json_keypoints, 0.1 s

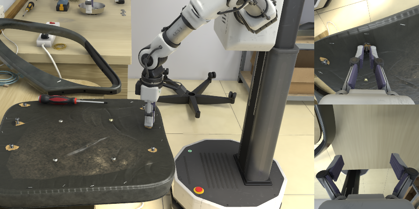R 679 -247 240, 0 0 -100, 0 -100 0, 96. L 437 465 99, 0 1 -100, 27 96 1, 12. Camera 516 1561 767, -8 -87 -49, -100 6 5
{"right": {"points": [679.6, -247.0, 359.5, 679.4, -189.4, 239.3, 679.3, -305.4, 239.7]}, "left": {"points": [436.7, 464.2, 218.9, 441.7, 480.5, 99.0, 432.9, 449.8, 98.7]}}

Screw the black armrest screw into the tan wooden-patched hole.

{"right": {"points": [679.6, -247.6, 359.3, 679.5, -189.8, 239.2, 679.4, -305.8, 239.5]}, "left": {"points": [436.8, 463.9, 218.7, 439.4, 478.5, 98.8, 434.7, 450.9, 98.6]}}
